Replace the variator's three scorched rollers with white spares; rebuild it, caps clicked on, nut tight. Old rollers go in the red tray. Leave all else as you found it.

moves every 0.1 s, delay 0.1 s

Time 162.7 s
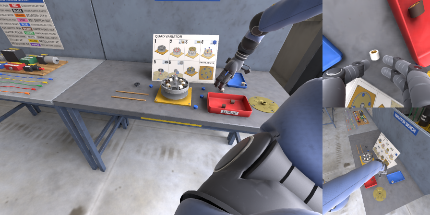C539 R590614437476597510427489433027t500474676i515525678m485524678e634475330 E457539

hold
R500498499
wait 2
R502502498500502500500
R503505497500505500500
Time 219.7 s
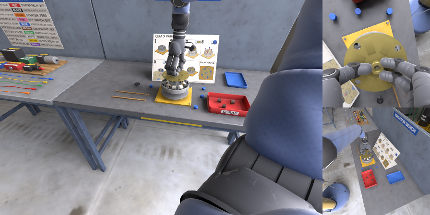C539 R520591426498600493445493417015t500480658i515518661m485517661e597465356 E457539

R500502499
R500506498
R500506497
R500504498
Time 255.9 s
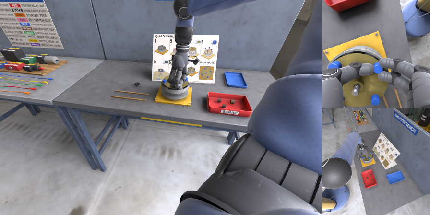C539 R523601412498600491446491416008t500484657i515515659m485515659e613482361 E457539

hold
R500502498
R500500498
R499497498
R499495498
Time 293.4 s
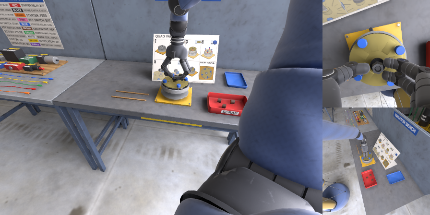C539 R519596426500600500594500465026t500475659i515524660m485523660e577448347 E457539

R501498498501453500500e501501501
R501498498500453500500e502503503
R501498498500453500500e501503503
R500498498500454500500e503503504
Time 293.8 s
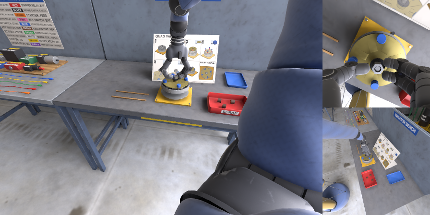C539 R519596426500600500593500536026t500475659i515524660m485523660e575447346 E457539

R500498497500462500500e511508507
R500498498500472500500e517513510
R501499499500485500500
R500499499500495500500
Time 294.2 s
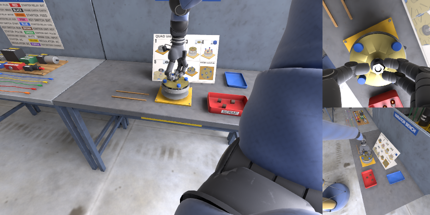C539 R520596425500600500558500581026t500475659i515524660m485523660e580449347 E457539

hold
hold
R500498498500505500500t500504500i500495500m500496500e513512509
R501498498500509500500t500505500m500495500e523519513
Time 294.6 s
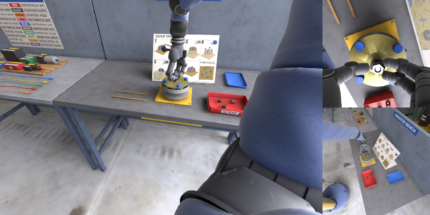C539 R520596425500600500554500584026t500475659i515524660m485523660e580449347 E457539

R501499499500507500500i500495500e519517513
R499499499500504500500t500504500i500495500m500495500e511513510
R498498498501503500500i500495500m500495500e509511508
R499498498501504499500t500503500i500495500m500501500e511512509
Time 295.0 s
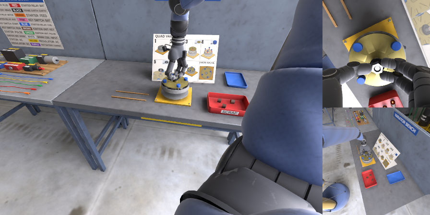C539 R519596425499600500562501578016t500480659i515518660m485518660e588455351 E457539

R500498498500509500500t500500499i500498499m500499499e515518513
R499499498499515500500t500503497i500496497m500496497e518522514
R500499499500525500500t500507495i500493495m500491496
R499498499500535500500t500508495i500492495
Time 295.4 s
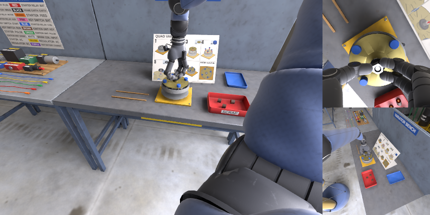C539 R519596425500600500573500569013t500481658i515516661m485518660e595462355 E457539

R499497498500543500500t500508496i500492496m500491497
R499498499500547500500t500508496
R499498499500550500500
R499498499500550500500t500509496i500491496
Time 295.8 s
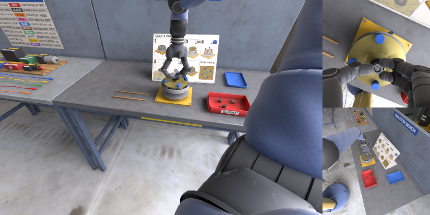C540 R519596426500600500600500504011t500482658i515515660m485516660e599469359 E457539

R499498499500549501500
R499498499500548501500
R500498499500547501500
R500498499500545500500e504509506
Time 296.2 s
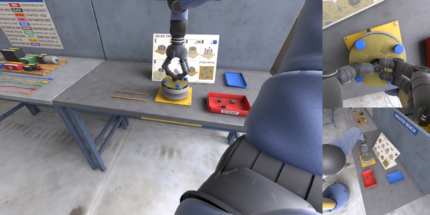C540 R519596426500600500582500442011t500482658i515515660m485516660e602473361 E457539

R499498499500544500500
R499498499500545500500
R500499499500546501500
R500499499501547501500i500491495m500490495
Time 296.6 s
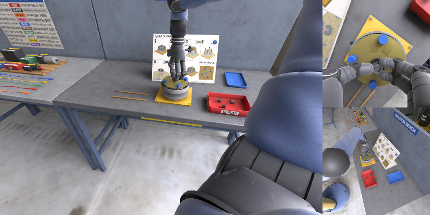C539 R520596426500600500526499403011t500482658i515515661m485516660e605477363 E457539

R500498499500548500500
R500498499500548500500
R500499499500547500500
R500498498500547500500
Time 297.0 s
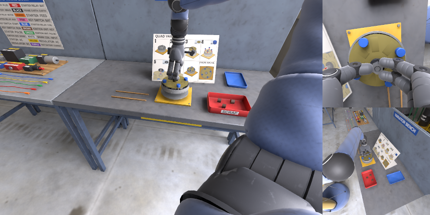C539 R520596426500600500455500411011t500482658i515515661m485516660e608483365 E457539

R500498498500547500500
R500498498501548500500
R500498498500547500500
R500498498500547500500
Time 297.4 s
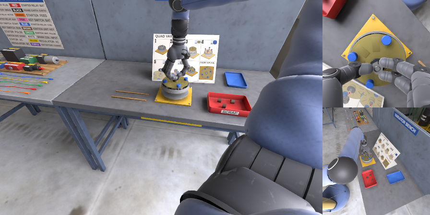C539 R521596426500600500407500463011t500482658i515515660m485516660e611488367 E457539

R500498498500545500500
R500498498500544500500e501505503
R500498498500543500500e497497500
R500498498500543500500e496495499
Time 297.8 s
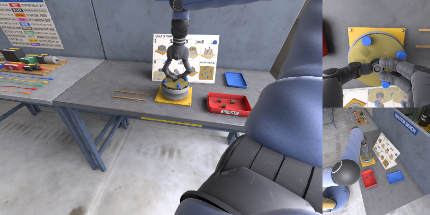C539 R520597425500600500405500531011t500482658i515515661m485516660e612491368 E457539

R500498498500544500500
R499498498499546500500
R499498498499544500500e500505504
R499498498500536500500e496491497
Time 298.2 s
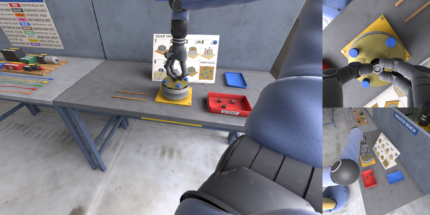C539 R520597425500600500446500584011t500482658i515515661m485516660e612491368 E457539

R500498498500526500500e492483493
R500498498500513500500
hold
hold
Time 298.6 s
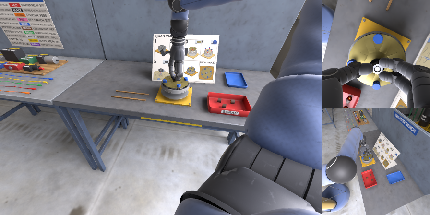C539 R520596425500600500484500599011t500482658i515515661m485516660e610486366 E457539

Rt500505498i500494497m500493497e497495499
R500498498500498500500t500501499i500498499m500498499e495490497
R500498498500496500500t500499500i500501500m500501500e494489496
R500498498500492500500t500498500i500503500m500503500e494490496
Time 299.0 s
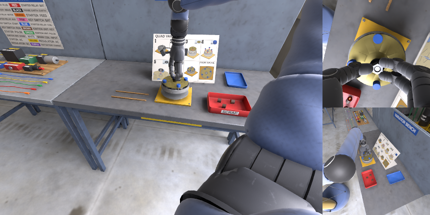C540 R520597425500600500482500598011t500482658i515515661m485516660e609483365 E457539

R501499498500482500500t500496500i500504500m500504500
R501498499500472500500t500494500i500507499m500506500
R501498499500463500500i500508499m500506500
R500498499500456500500i500505499e492489496
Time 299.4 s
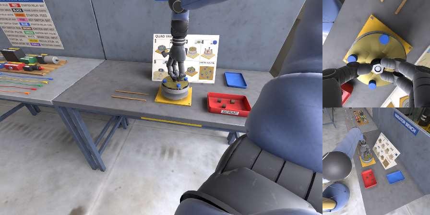C539 R520597425500600500451500587022t500477658i515521660m485521660e606478363 E457539

R500498500500454500500i500502500m500502500e493492497
R500498500501456500500e497499500
R501499500501456500500i500499500
R501498500501455500500
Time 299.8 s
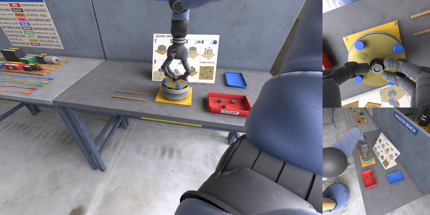C539 R521596426500600500407500536027t500475658i515524660m485524661e604474361 E457539

R500498499500453499500
R499498499500452499500
R499498500501452500500
R499498500501451500500
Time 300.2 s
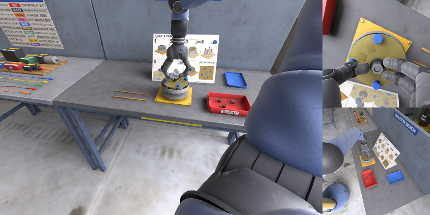C539 R521596426500600500403500474027t500475658i515524660m485524661e601470359 E457539

R499498499500450500500
R499498499500451500500e486487496
R499498499501451500500
R499498499501451500500
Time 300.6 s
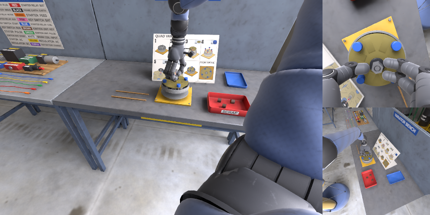C539 R520596426500600499447500415027t500475658i515524660m485524661e596464356 E457539

R498498498500451500500
R499498498500451500500
R499498498501451500500e484487494
R499498498501451500500
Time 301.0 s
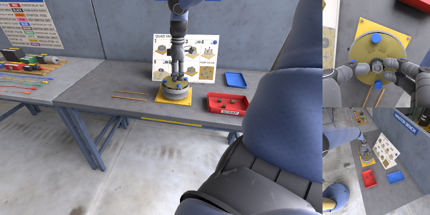C539 R520596426500600499519499402027t500475658i515524660m485524661e589458353 E457539

R499498497501451500500
R500499497500451500500
R499498498500451500500
R500498498500452500500e481489494
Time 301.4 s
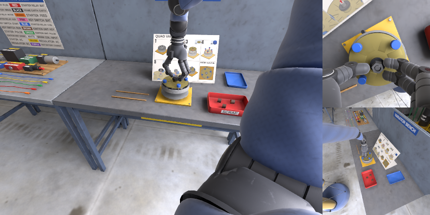C539 R519597426500600500581500442027t500475658i515524660m485524661e582451349 E457539

R500498497501453500500
R500498497501453500500e491496498
R500498498500454500500e499501502
R501498498500456500500e504504505
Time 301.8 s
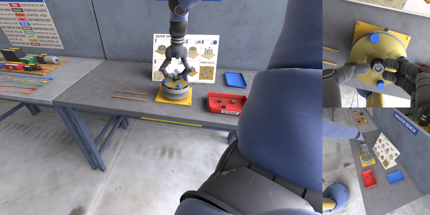C539 R519596426500600500599500512027t500475658i515524660m485524661e575446346 E457539

R501498498500463500500e513509507
R501498498500473500500e518513510
R500499498500486500500
R499498498500496500500
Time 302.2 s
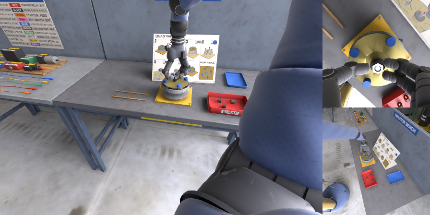C539 R520596425500600500576500564027t500475658i515524660m485524661e580449348 E457539

R499498498
hold
Rt500505500i500495500m500494499
R501499499500499500500e506507506
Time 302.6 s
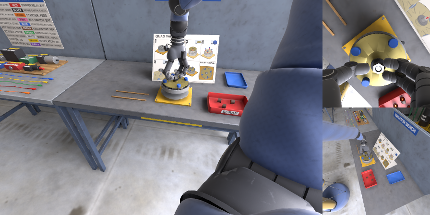C539 R519596425500600500576500565027t500475658i515524660m485524661e580449348 E457539

Ri500495500e511510508
Rt500503500i500495500m500495500e511511509
R499498499500501500500i500501500m500495500e510510509
R499498498500503500500t500503500i500501500e510511509
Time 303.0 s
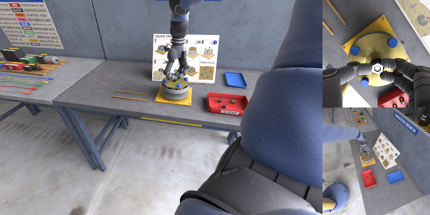C539 R520596425500600500575500566016t500480658i515519660m485518660e583452349 E457539

R499498498501505500500t500499500i500499500m500500499e512513509
R499498499501509500500t500502498i500495498m500498498e516518512
R500498499500515500500t500506496i500492497m500494497e522525516
R500498499500524500500t500509495i500491496m500492496e521526517
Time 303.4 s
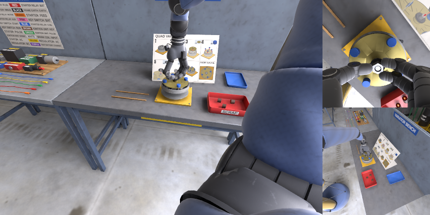C539 R519596425500600500580500560014t500481658i515519660m485517660e590457352 E457539

R499498499500532500500
R499498499500539500500t500508496i500491496m500492496
R499498499500545500500
R499498499500547500500t500508496
